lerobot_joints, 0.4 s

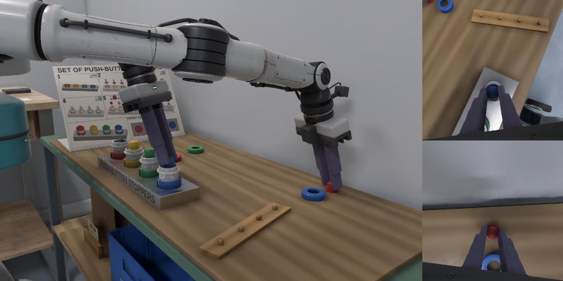R joints 82 35 -93 37 -95 63 -159, 684 -438 36, 30 -9 -95, -30 -95 0, 23. L joints 87 -12 -91 85 -103 74 -145, 374 -214 107, 15 -28 -95, -89 -45 0, 23. Torso joints 309. Base. Camera -78 -865 344, 65 72 -25, 75 -67 0
{"right_j1.pos": 81.5, "right_j2.pos": 35.5, "right_j3.pos": -92.6, "right_j4.pos": 37.4, "right_j5.pos": -94.7, "right_j6.pos": 62.8, "right_j7.pos": -158.6, "right_grip.pos": 18, "left_j1.pos": 87.1, "left_j2.pos": -11.6, "left_j3.pos": -91.3, "left_j4.pos": 84.6, "left_j5.pos": -103.3, "left_j6.pos": 73.6, "left_j7.pos": -145.2, "left_grip.pos": 18, "t1.pos": 308.8, "forward.pos": 0.0, "left.pos": 0.0, "turn_left.pos": 0.0}

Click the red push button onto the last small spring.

{"right_j1.pos": 81.4, "right_j2.pos": 35.3, "right_j3.pos": -92.6, "right_j4.pos": 37.0, "right_j5.pos": -94.7, "right_j6.pos": 62.7, "right_j7.pos": -158.8, "right_grip.pos": 9, "left_j1.pos": 87.1, "left_j2.pos": -11.6, "left_j3.pos": -91.3, "left_j4.pos": 84.5, "left_j5.pos": -103.3, "left_j6.pos": 73.6, "left_j7.pos": -145.2, "left_grip.pos": 32, "t1.pos": 309.0, "forward.pos": -0.1, "left.pos": 0.1, "turn_left.pos": 0.0}
